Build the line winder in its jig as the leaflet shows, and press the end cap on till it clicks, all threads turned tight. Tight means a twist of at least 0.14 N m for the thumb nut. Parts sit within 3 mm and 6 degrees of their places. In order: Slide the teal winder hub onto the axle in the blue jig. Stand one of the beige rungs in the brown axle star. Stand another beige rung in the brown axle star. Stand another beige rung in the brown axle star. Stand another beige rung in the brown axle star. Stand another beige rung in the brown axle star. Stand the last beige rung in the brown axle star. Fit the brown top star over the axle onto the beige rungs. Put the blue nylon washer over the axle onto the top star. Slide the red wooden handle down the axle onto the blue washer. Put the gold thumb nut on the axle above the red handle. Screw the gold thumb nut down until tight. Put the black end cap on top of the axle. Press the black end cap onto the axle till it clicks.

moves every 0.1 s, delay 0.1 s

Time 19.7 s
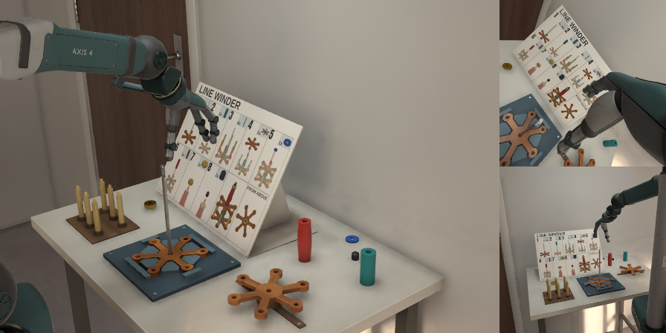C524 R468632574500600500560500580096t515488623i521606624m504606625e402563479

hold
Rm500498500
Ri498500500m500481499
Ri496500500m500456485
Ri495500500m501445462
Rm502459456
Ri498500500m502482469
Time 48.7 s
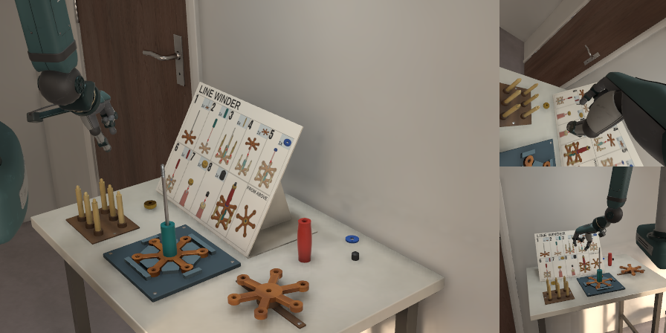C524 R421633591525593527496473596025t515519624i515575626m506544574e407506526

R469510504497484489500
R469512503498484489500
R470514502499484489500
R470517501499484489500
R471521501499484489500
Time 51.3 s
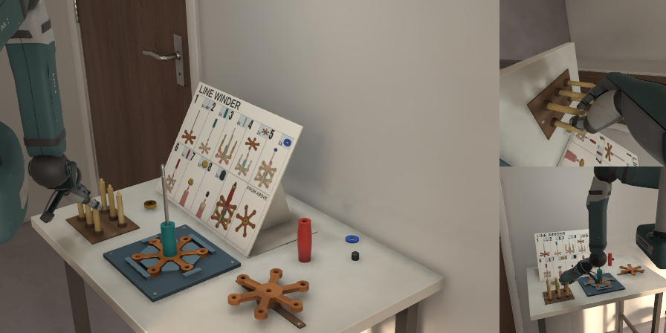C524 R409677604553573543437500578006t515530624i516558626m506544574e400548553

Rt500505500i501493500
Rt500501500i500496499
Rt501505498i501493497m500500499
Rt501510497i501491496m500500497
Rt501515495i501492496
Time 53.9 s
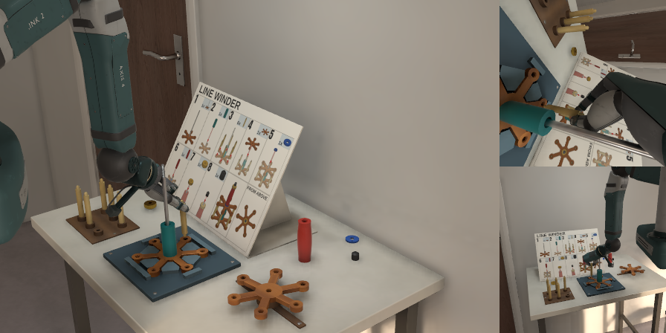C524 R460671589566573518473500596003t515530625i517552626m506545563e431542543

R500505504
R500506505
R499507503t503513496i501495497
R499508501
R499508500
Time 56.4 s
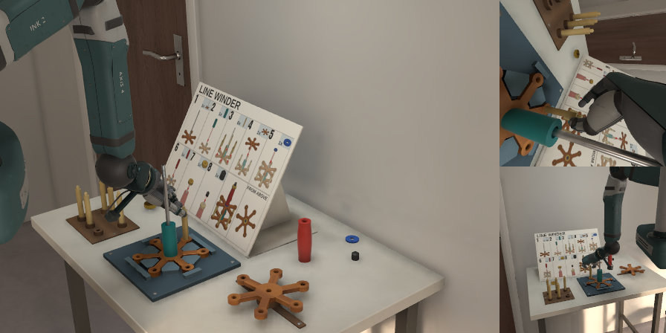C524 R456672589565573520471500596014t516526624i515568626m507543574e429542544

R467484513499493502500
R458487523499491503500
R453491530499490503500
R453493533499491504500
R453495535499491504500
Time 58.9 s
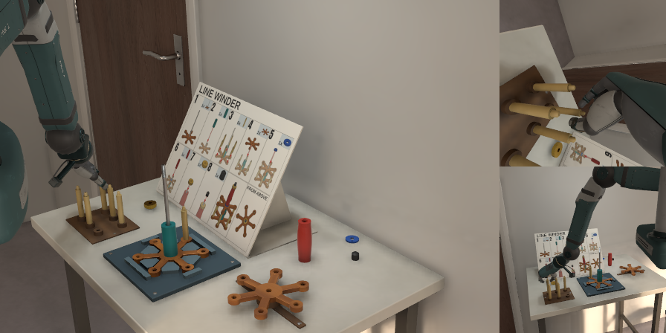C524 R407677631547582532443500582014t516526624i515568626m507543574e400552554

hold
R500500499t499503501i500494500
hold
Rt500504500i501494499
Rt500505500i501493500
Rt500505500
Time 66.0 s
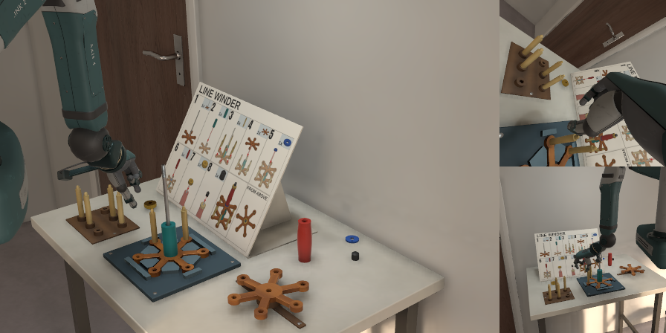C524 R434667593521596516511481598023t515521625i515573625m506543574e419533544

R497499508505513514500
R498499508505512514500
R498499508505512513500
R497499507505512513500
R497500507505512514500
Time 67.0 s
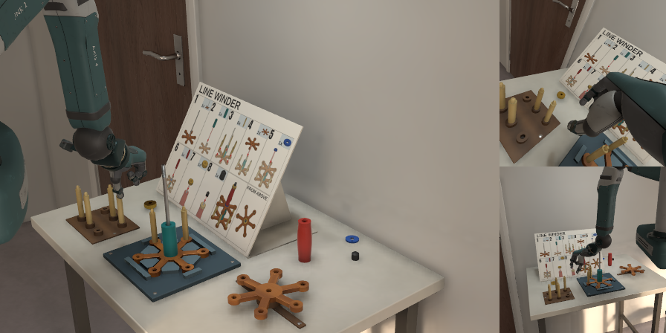C524 R429666602483593531560485578023t515521625i515573625m506543574e419536545

R497502509505512514500
R497503510505512514500
R496504509505512514500
R495505508504510513500
R496505507503508510500
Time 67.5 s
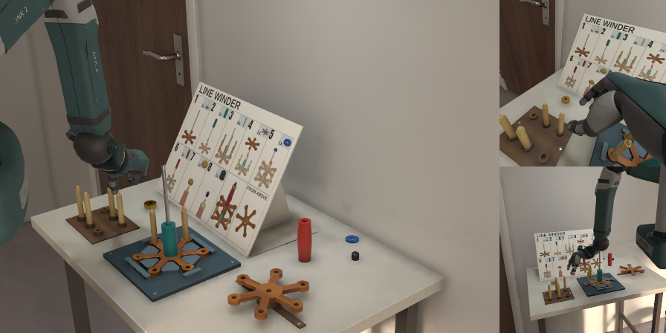C524 R427668607468584543577497563023t515521625i515573625m506543574e418540547

R498504504502505506500
hold
R500500500
hold
R499502501t500506500i500495500
R495511505500499500500
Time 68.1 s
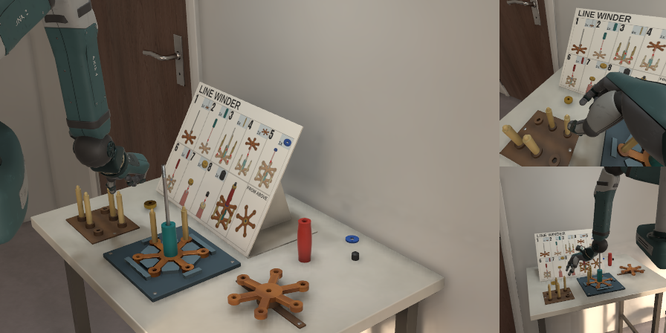C524 R426669609466582546580500560022t515521625i515573625m506543574e418541548

R491520510500498500500i500495500
R491521510500498500500t500505500i500495500
R494516508500498500500t500505500i500495500
R497508504t500505500i500494500
Rt500505500i500494500
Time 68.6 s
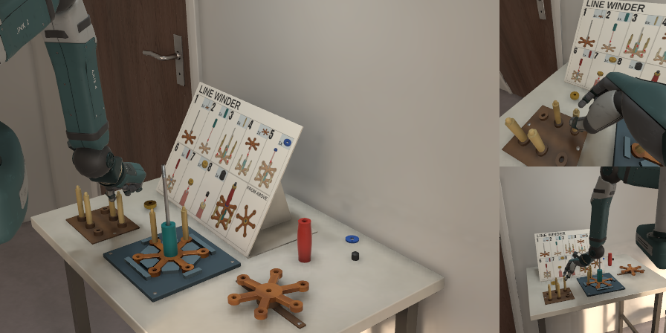C524 R422677613464582545578500562010t515529625i515565626m506543574e416550551

R500500500t500505500i500494500
Rt500505500i501494500
Rt500505500i501494500
Rt500502499i500497499
Rt501506497i501493497m500500499
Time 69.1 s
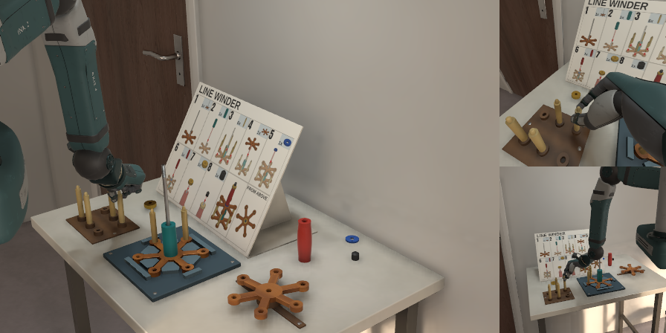C524 R422677613464582545578500562002t515534625i516558626m506543574e416550551

Rt501510496i502490496m500500497
Rt501511496
Rt501511497m500500497
R500498500m500500497
R500491500m500500497
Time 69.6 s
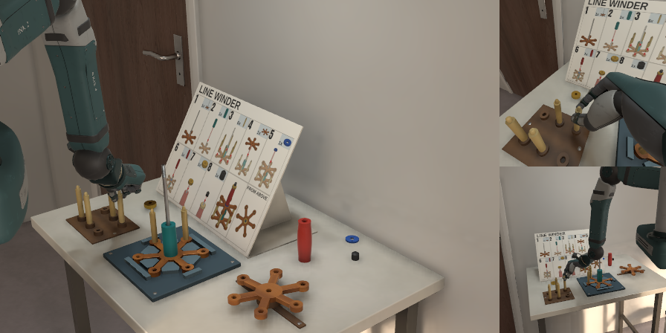C524 R422677613464582545578500562001t515535624i517557625m506544570e416550551

R501481499m500500497
R508472497500502500500
R518467495500504500500m500500497
R532467492500506500500
R543470490500509500500m500500497
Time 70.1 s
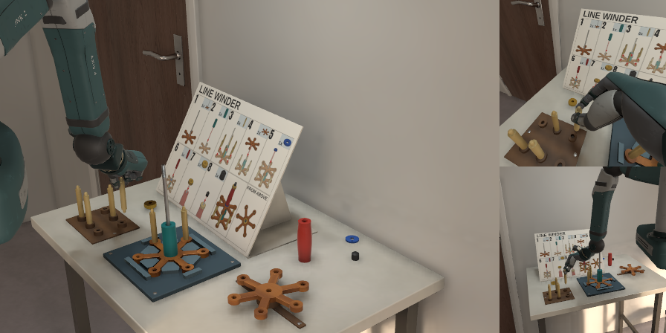C524 R427665612466582546580500559001t515535624i517558625m506544566e418537546

R549475487500510500500
R552479484500511500500
R553484478500511500500m500501498
R552488474500511500500
R548493468500511500500
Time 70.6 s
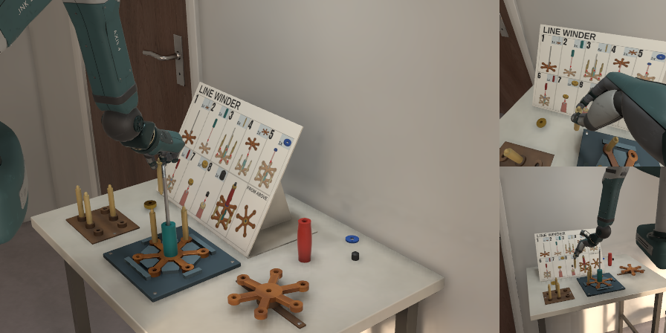C524 R453654604475582552590500544001t515535624i517558625m506544563e430529537

R544499462500511500500
R536508455500511500500
R526518451500510500500
R513529454500508500500
R504537460500506500500
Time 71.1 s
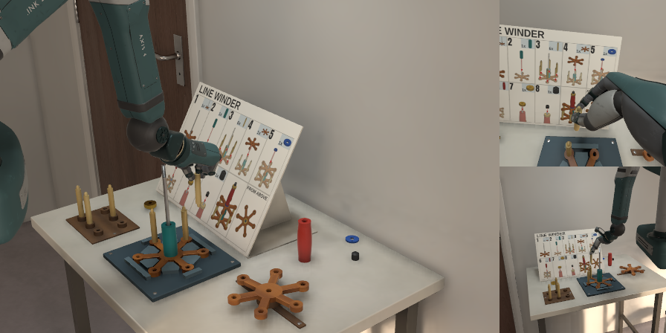C524 R471658584485582556597500526001t515535624i517558625m506545563e442532531

R499536473
R499529485
R499517494
R500507497500500500500
hold
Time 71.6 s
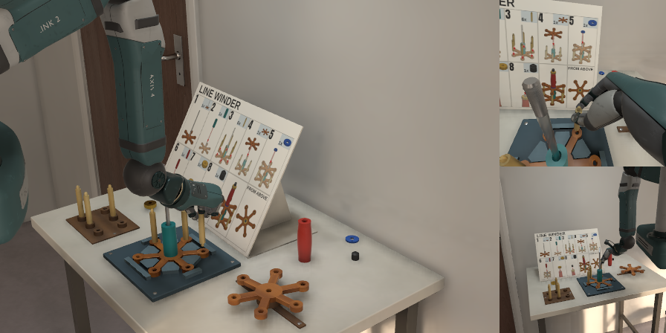C524 R471672575487582556598500522001t515535624i517558625m506545563e447543533

hold
R500504500
R500508499t502510497
R500511499
R500510499500500500500
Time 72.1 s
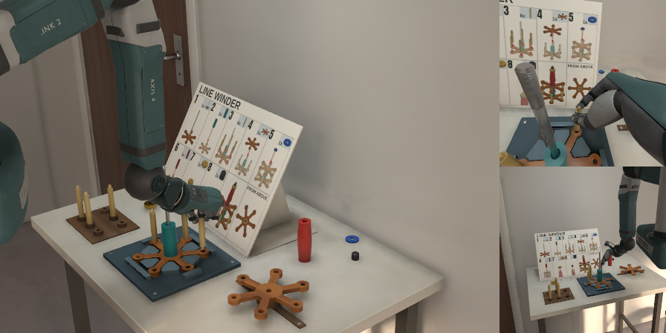C524 R471674574488582556598500522001t516535624i517558625m506545563e448545533

R500506500
hold
R500500500
hold
Rt501508498i500493498
Rt500503499i500498499
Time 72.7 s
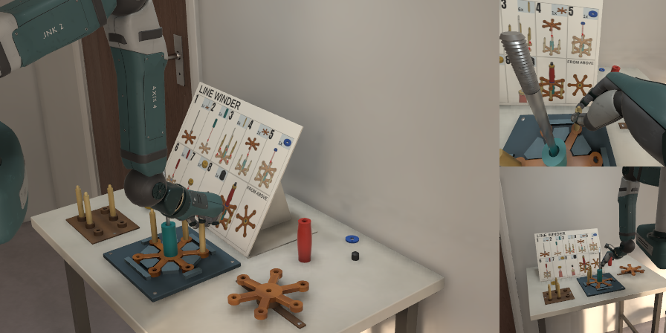C524 R471676574488582556598500522001t516535624i516558626m506545563e448547534

Rt500499500i500501500
Rt500497500i500503500
Rt500495500i500505500
Rt500485500i500515500m500499505
Rt500488500i500512500m500499504
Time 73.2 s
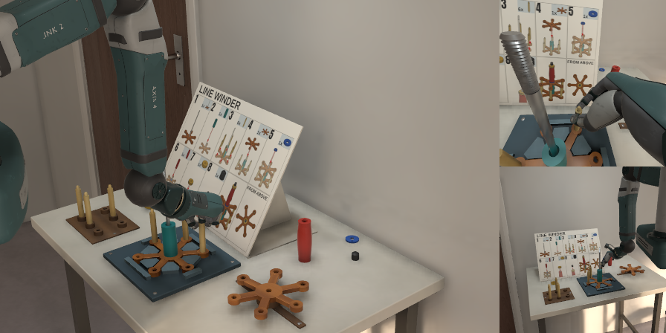C524 R471676574488582556598500522008t516531624i516562626m506545563e448547534

Rt500492500i499508500m500499508
Rm500500506
Rm500500506
R500499499
R501493495500501500500m500500502
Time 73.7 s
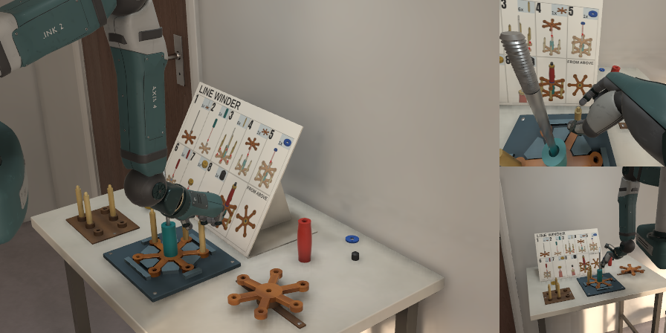C524 R471676574488582556598500522023t515520624i515573626m506543573e448547534

R502485490500502500500
R503479490m500500501
R502476496
R502472513499498500500
R501468530499495500500
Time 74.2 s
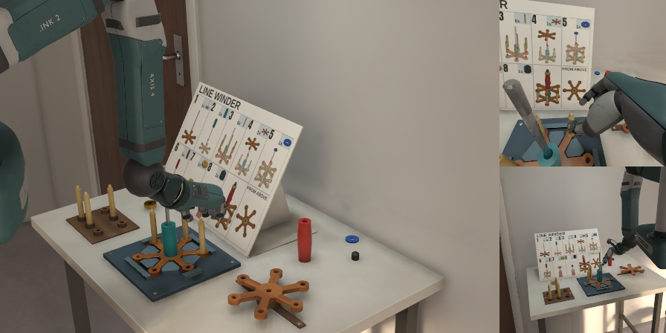C524 R472665573488582556598500521023t515520624i515573626m506543574e447536530

R496469543499492500500
R489474548499491500500
R480481549499489500500
R471487548499488499500
R463493544499488499500
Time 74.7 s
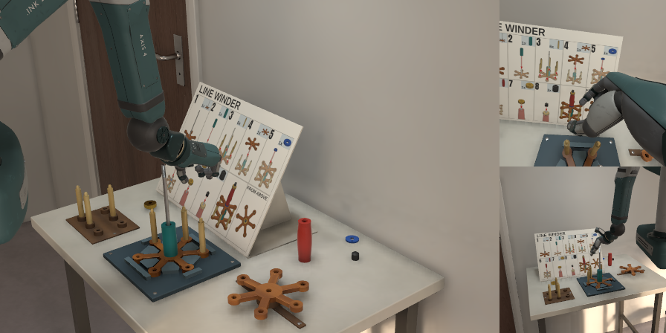C524 R466654593481583552594500534023t515520624i515573626m506543574e435528533

R457499539499488500500
R453505534499488500500
R451510530499488499500
R449514525499488499500
R448517521499488499500
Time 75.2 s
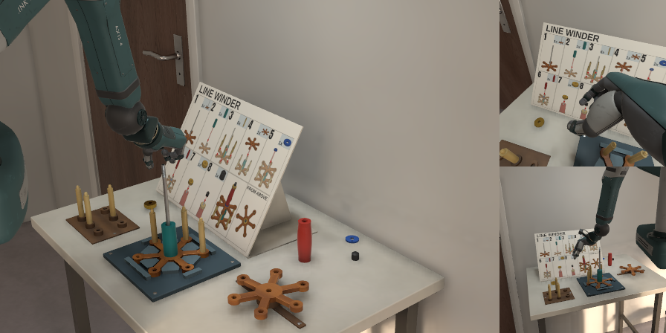C524 R443656610472585545584500554023t515520624i515573626m506543574e423531542

R449521518499489500500
R453523516499490500500
R464522513499492500500
R476519510500494500500
R488511506
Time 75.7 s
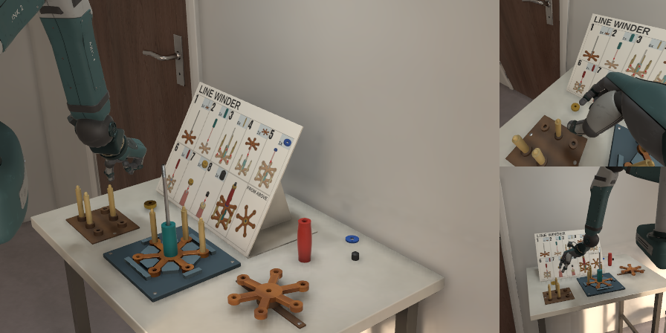C524 R421667618465586538574500568023t515520624i515573626m506543574e413541549

hold
hold
R500500499500500500500
R499502500t500505500i500494500
R495511504500499500500
